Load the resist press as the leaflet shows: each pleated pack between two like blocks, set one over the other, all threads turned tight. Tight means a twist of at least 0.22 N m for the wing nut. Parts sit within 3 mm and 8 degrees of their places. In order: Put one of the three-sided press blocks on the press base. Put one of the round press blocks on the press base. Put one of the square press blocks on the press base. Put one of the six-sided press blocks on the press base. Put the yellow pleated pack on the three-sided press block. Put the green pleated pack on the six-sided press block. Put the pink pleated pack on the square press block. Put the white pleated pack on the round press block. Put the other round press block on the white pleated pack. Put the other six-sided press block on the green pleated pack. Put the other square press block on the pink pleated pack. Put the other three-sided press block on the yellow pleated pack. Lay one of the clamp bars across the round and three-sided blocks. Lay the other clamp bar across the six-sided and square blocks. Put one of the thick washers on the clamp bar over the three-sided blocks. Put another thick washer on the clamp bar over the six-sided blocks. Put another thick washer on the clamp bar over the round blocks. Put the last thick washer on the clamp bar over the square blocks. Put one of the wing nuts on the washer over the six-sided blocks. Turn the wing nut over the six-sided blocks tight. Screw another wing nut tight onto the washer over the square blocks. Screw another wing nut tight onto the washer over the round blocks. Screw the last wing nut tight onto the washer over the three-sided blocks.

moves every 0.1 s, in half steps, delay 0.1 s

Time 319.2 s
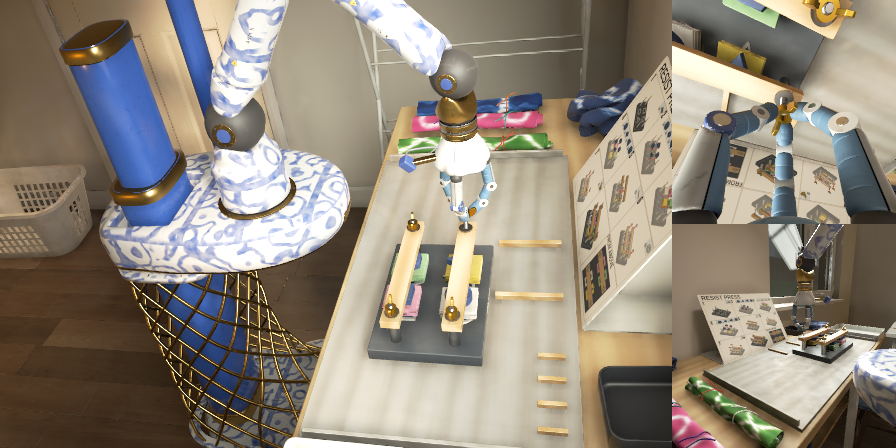C536 R528673486500600500538500592012t500485647i513507647m489507646e469562514

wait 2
R500504500499500502500
R500508500499500504500
R500510500
R500508500i487488491m510494494
R498506501
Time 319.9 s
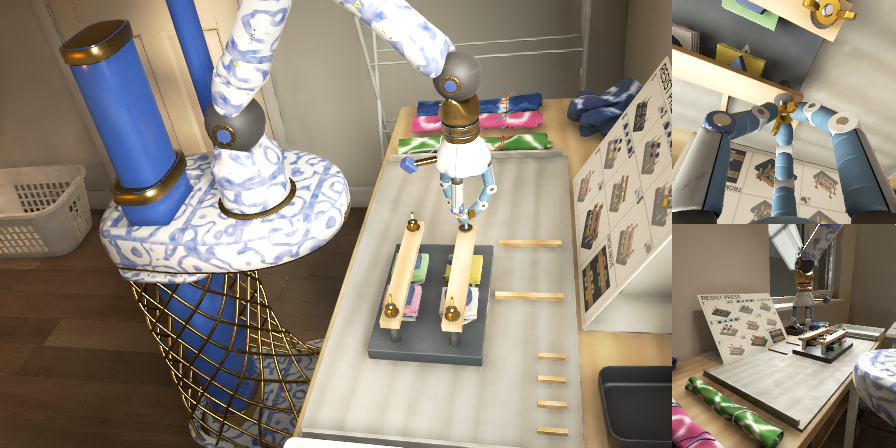C536 R528675486498600500538501592012t500485647i513507647m489507646e471563514

R500508500
hold
hold
hold
R498504501t501512494m509494495
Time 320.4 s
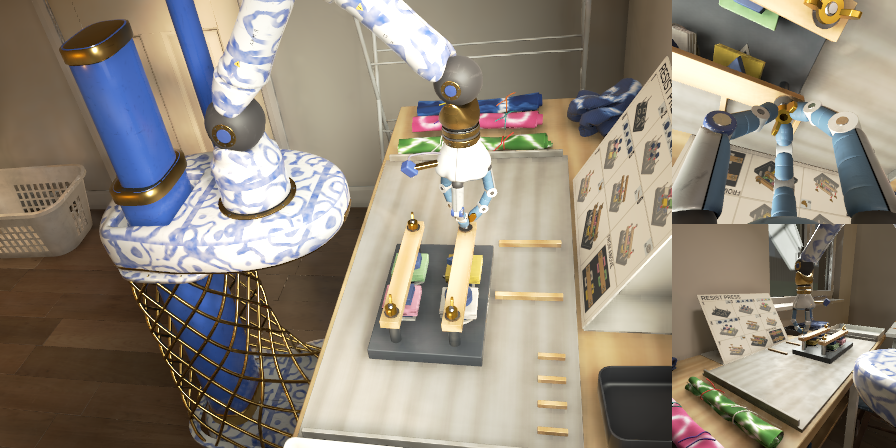C536 R528676486498600500538501592012t500485647i513507647m490506646e471563513

R500510500
R500510500
R500506500498502501500
R500502500500514500500
R498500501500530500500
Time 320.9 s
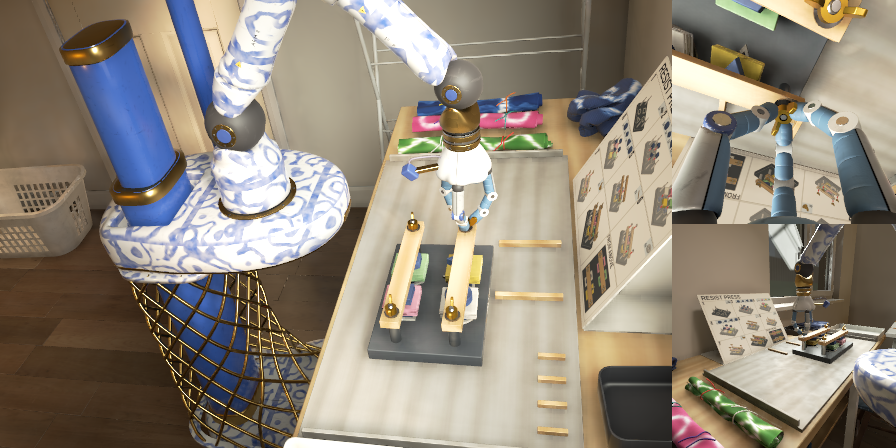C536 R528678486498600500542501591012t500485647i513507646m489507646e473564513

R498500499500556500500
R498500499500580500500
R498500499500594500500
R498500499499602498500
R498500499499602498500
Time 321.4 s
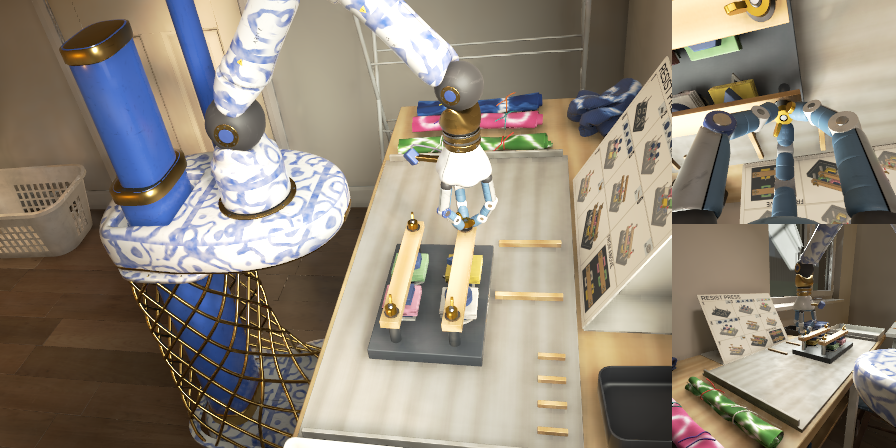C536 R528678486498600501592501539012t500485646i513506646m490508646e474564517

R496500501500592500500t501512494m508492495e510504522
R498500501500558500500
R498500501500522500500
hold
Rt501512495i486490492m507491495
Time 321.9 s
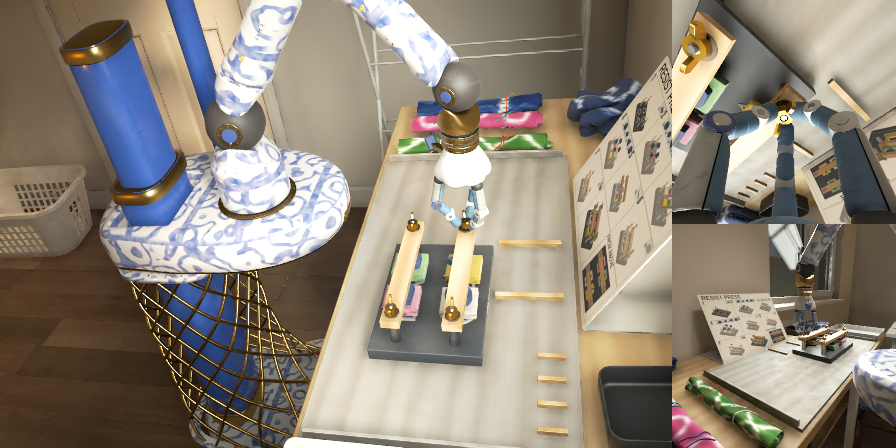C536 R528678486499600501600501495012t500485646i513506646m489508646e476565520

Rt501509496i489492494m506493496
R501496502499500498500t500503499i496497498m502498499
R505492503497500497500t500499500i501500500m500501500
R510492506t500499500m499501500
R513492511t500499499i502501499
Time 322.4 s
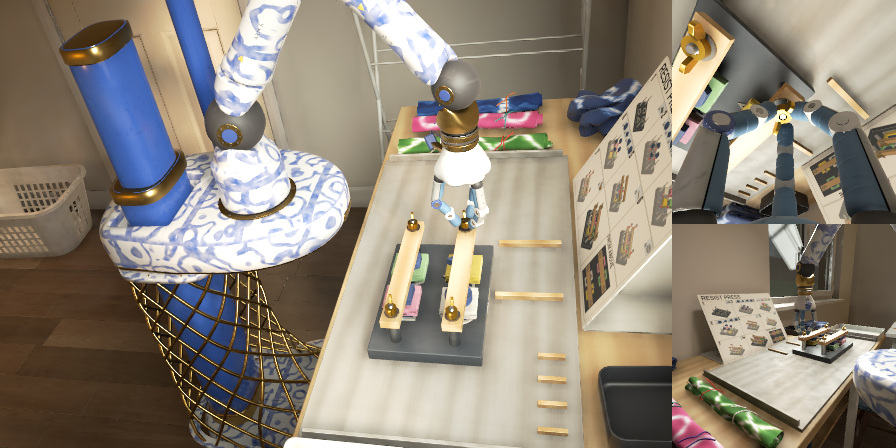C536 R528677486500600500600500495016t500482648i513507647m488509647e475564520

R516496514t500500499i503501500m498501500
R519498517t500497499i506503500m494503500
R526500518t500491498i510506500m489505500
R533502515t500486498i512508500m486506500
R541500505t500489498
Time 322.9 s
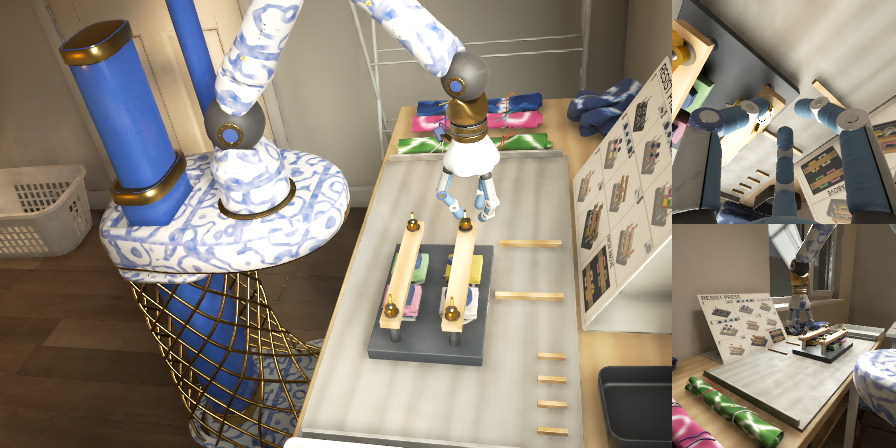C536 R534677490500600500600500495039t500468647i523512646m479513646e477566522

R544500487t500493498
R532500468t500499499
R514500454500502500500t500503499
R486500450t500506500
R466500460t500506500
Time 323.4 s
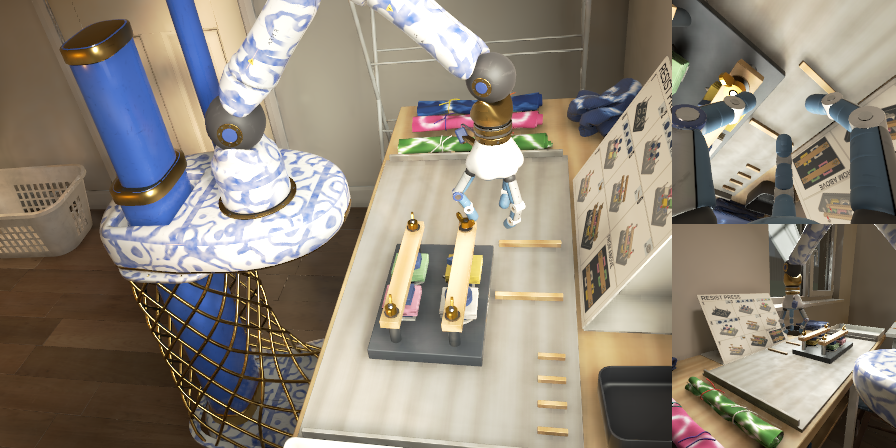C536 R540677483500600500600500494050t500465645i528516646m473516647e482570518

R452500485t500503501
R452500507
R465500531500502500500t500498502
R483500544t500497502
R509500545t500497502
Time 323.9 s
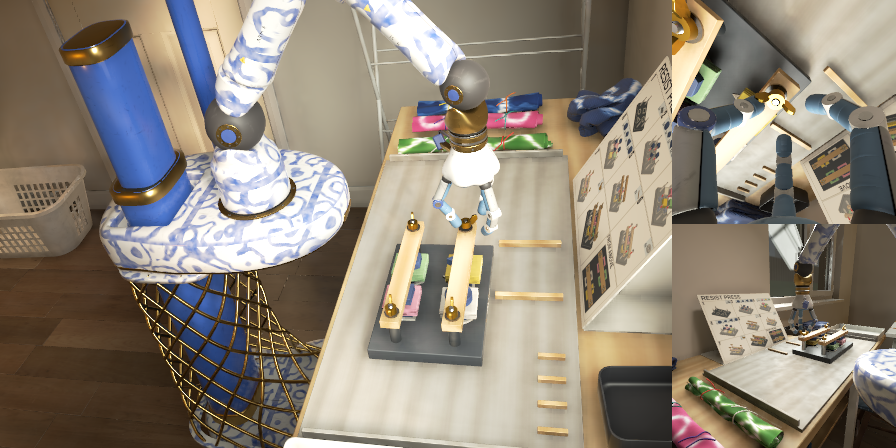C536 R531677486500600500600500493047t500469646i528516646m472516647e476565520

R529500537
R544500517500502500500
R548502495
R535500471t500503499
R518500455t500504499
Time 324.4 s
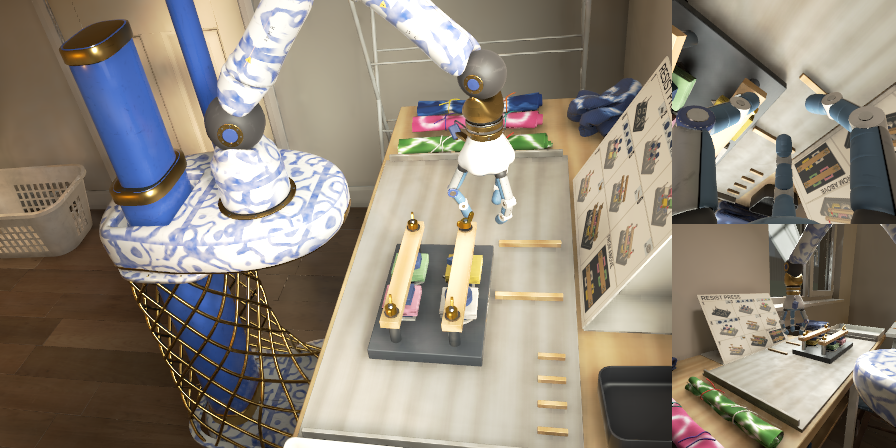C536 R540677488499600500600501492050t500464648i528516646m472516647e482569521

R493500452499502498500t500505499
R472500460t500504499
R455500480
R452500501500500500500
R461500525t500497500e478482519
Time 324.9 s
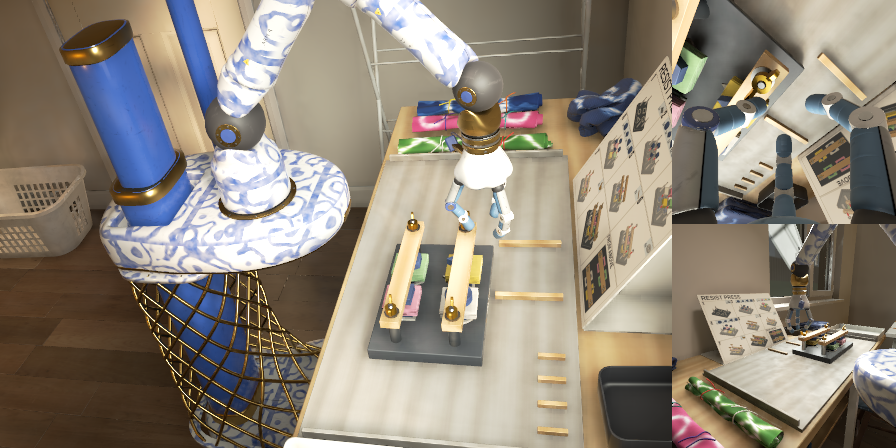C536 R533677481501600500600499491045t500472646i528516646m472516647e478567517

R478500541501502502500t500496501
R505500546t500495501
R524502541500502500500t500495501
R541502522
R548500499
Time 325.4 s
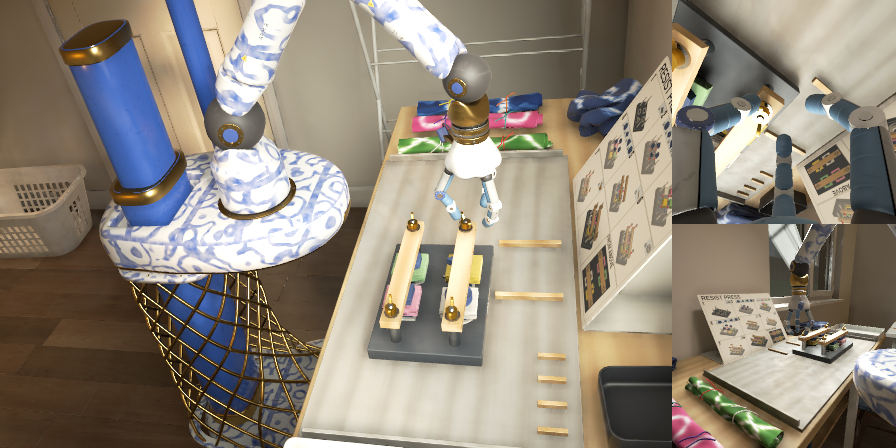C536 R535678490500600500600500490050t500464647i528516646m472516647e479566522

R539500476t500502500
R524500460500502500500t500504499
R499500452t500506499
R477500457t500506499
R459500474
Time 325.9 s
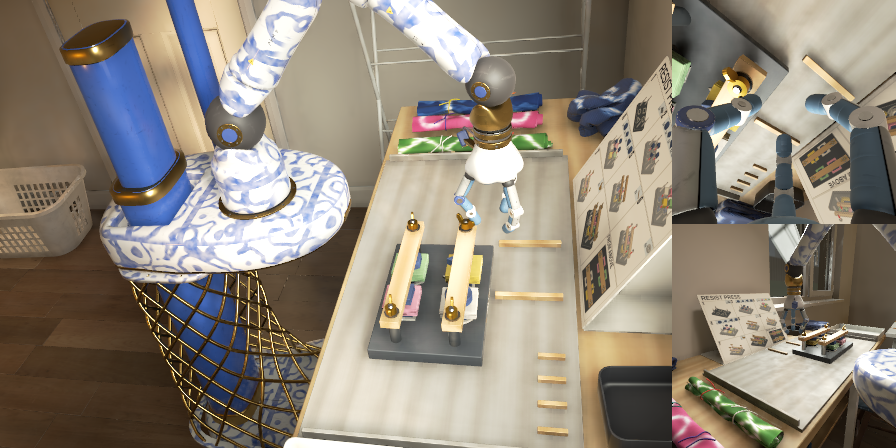C536 R539678481500600500599500489047t500470646i528516646m472516647e482570518

R451500495500502500500
R458500520
R474500539t500496501
R499500546500500500500t500495501
R521500544t500495501
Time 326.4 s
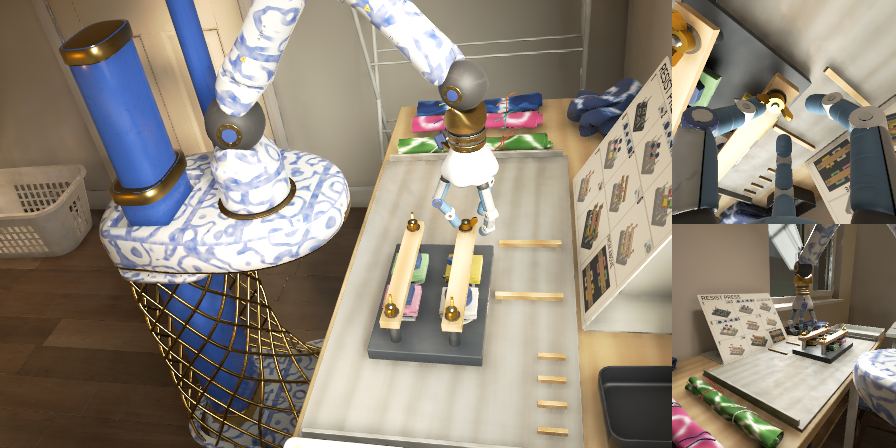C536 R531678486500600500599500488047t500469646i528516646m472516646e477565521

R539500526500502500500t500497501
R547502505
R542500480
R529500463t500503499
R506500455499502498500t500505499
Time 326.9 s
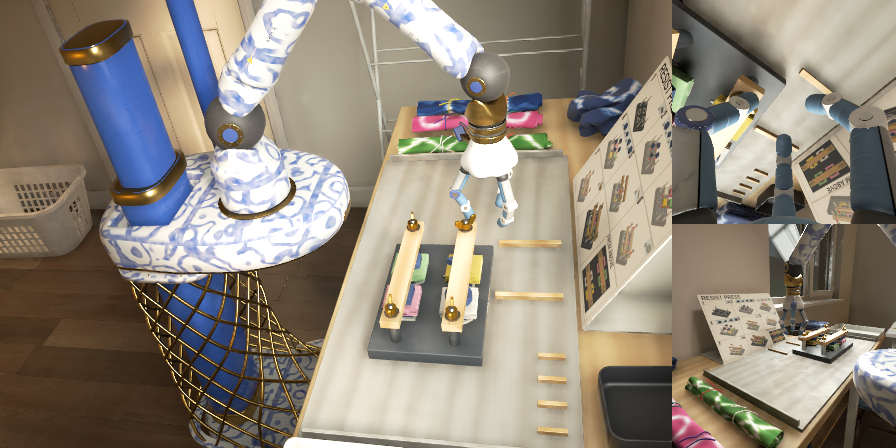C536 R541678486500600500599500487051t500464648i528516646m472516647e483570520

R483500453
R460500470500502500500t500504499
R451500489
R459500510t500498500
R472502520t500496501
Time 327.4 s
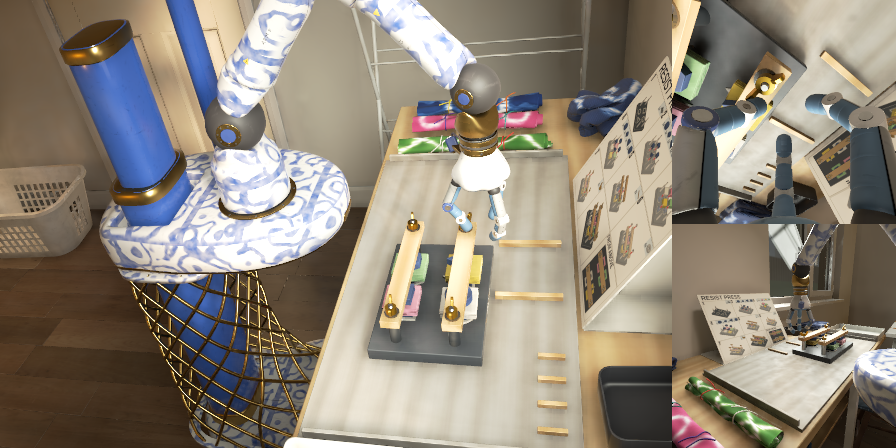C536 R533678481500600500599500486045t500473645i528516646m472516647e479567518

R488502516t500495501
R496500509t500495501
Rt500495501
hold
Rt500496501
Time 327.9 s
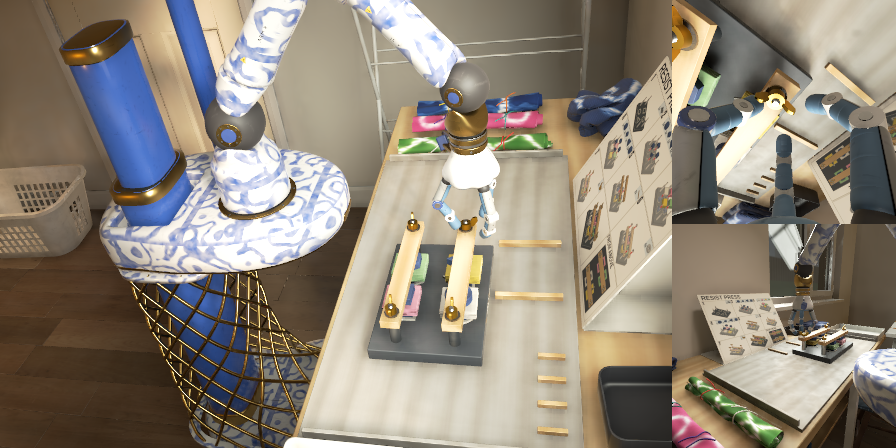C536 R531678483500600500599500486048t500468646i528516646m472516647e477566519

Rt500497501
R498500501500496500500t500501501i497499500m503498500
R494500502500484500500t500508500i493496500m508496500
R493500504500472500500t500505500i498499500m502499500
R493500504500466500500t500511496i487493495m512493495
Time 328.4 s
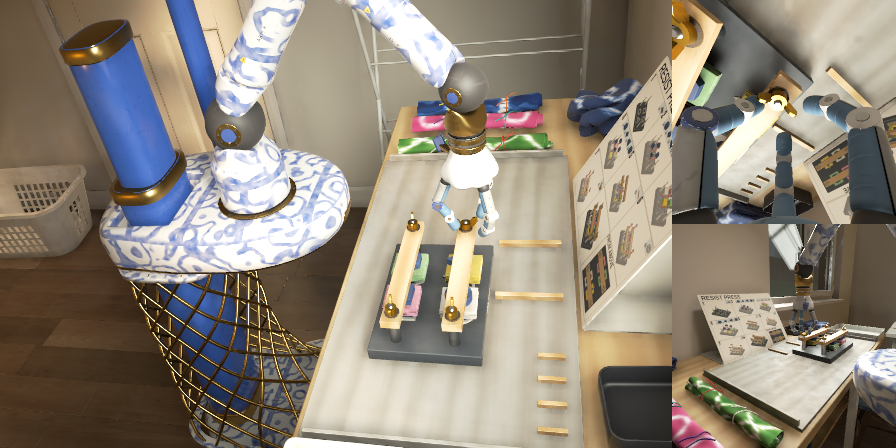C536 R530678483500600500600500497038t500473647i524514647m477513647e476565518

R495500504500466500500t500521490i474485485m526485485
R496498501500480500500t500530483i464479473m536479473
Rt500497504i508504505m495503505
R501498498t500492505i505503505m490507509
R501502498500510500500t500492504m490507508
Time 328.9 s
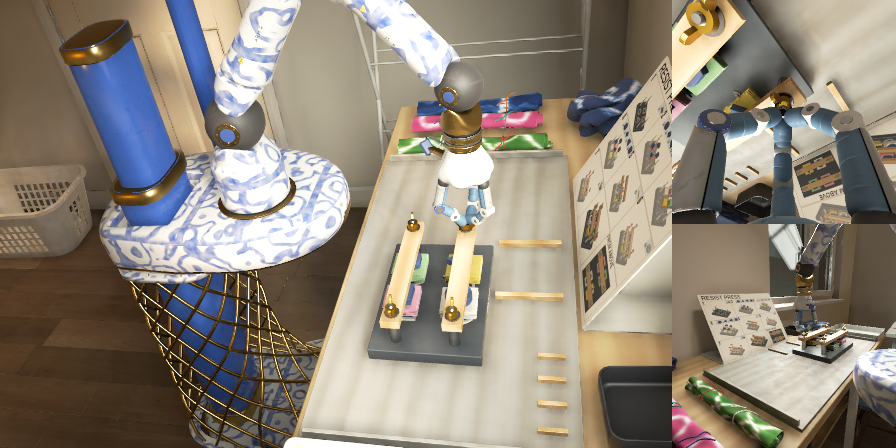C536 R529678484500600500599500513011t500483644i513507643m490505642e475565517

R498502499500540500500t500496502i506504504m492506504e508504514
R495502497500572500500t500499501i507505505m494504503
R493504498500586500500i508506505
R493504498500590500500t500499500i508507505
R492500500500590500500i501501501
